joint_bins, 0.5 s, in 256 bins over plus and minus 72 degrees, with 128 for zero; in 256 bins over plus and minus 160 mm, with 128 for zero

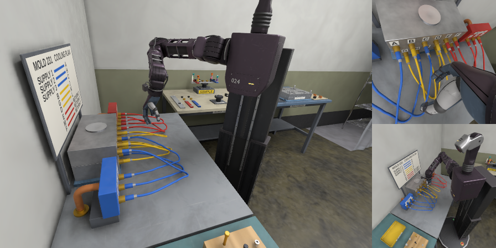R joints 110 92 -136 136 -119 76 -37, 304 -314 229, 10 48 -87, -1 -88 -48, 54, tips 12 6 105, 20 73 105, 5 73 105, -8 34 56, -18 33 50. Torso joints 841. Base. Camera 821 199 572, -75 -49 -44, -57 82 7

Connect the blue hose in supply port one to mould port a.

108 146 152 134 135 121 108 209 128 125 128 128 131 128 128 131 128 128 128 128 128 128 128 127 128 128 128
